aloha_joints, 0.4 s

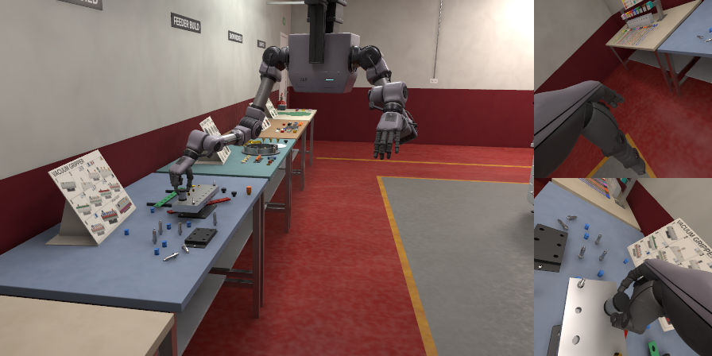R joints 16 12 73 0 -55 19, 568 -403 121, -1 -1 -100, 95 -33 -1, 21, tips 15 21 124, 23 72 125, 5 43 73, -11 40 65, -27 38 59. L joints 10 30 120 26 -90 14, 497 375 335, 0 0 -100, -100 0 0, 96, tips 15 12 123, 26 -105 124, 5 -106 125, -16 -106 122, -40 -102 103. Torso joints 689. Base. Camera 2029 629 615, -89 -40 -24, -41 91 1
[0.176, 0.517, 2.094, 0.458, -1.565, 0.250, 1.00, 0.015, 0.012, 0.123, 0.026, -0.105, 0.124, 0.005, -0.106, 0.125, -0.016, -0.106, 0.122, -0.040, -0.102, 0.103, 0.283, 0.213, 1.273, -0.003, -0.953, 0.334, 0.22, 0.015, 0.021, 0.124, 0.023, 0.072, 0.125, 0.005, 0.043, 0.073, -0.011, 0.040, 0.065, -0.027, 0.038, 0.059, 0.689, 0.000, 0.000, 0.000]

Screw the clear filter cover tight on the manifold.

[0.177, 0.516, 2.093, 0.456, -1.566, 0.249, 1.00, 0.015, 0.012, 0.123, 0.026, -0.105, 0.124, 0.005, -0.106, 0.125, -0.016, -0.106, 0.122, -0.040, -0.102, 0.103, 0.407, 0.385, 1.142, 0.786, -1.087, -0.777, 0.20, 0.015, 0.024, 0.124, 0.023, 0.070, 0.125, 0.005, 0.043, 0.074, -0.011, 0.040, 0.065, -0.027, 0.038, 0.059, 0.689, 0.000, 0.000, 0.000]
